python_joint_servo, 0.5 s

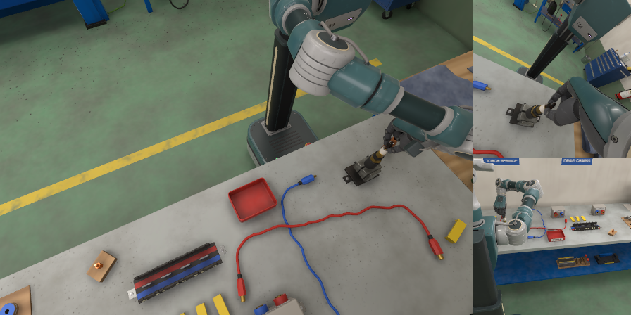R joints 105 23 -113 69 -41 101 54, 519 -75 1005, 0 1 -100, -98 21 0, 1, tips 16 35 124, 16 58 125, 7 44 66, -10 41 58, -21 40 53. Torso joints 680. Base. Camera 667 -576 1608, -43 16 -89, 41 91 -3
arm.servo_j([1.826, 0.393, -1.971, 1.204, -0.716, 1.768, 0.940])
arm.gripper.move(0.001)
arm.move_thumb(0.016, 0.035, 0.124)
arm.move_index(0.016, 0.058, 0.125)
arm.move_middle(0.007, 0.044, 0.066)
arm.move_ring(-0.010, 0.041, 0.058)
arm.move_little(-0.021, 0.040, 0.053)
torso.move(0.680)
base.move(0.000, 0.000, 0.000)

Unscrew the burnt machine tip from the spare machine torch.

arm.servo_j([1.941, 0.232, -2.088, 1.370, -1.079, 1.908, 0.062])
arm.gripper.move(0.000)
arm.move_thumb(0.016, 0.049, 0.120)
arm.move_index(0.018, 0.045, 0.120)
arm.move_middle(0.007, 0.045, 0.063)
arm.move_ring(-0.011, 0.042, 0.056)
arm.move_little(-0.022, 0.042, 0.051)
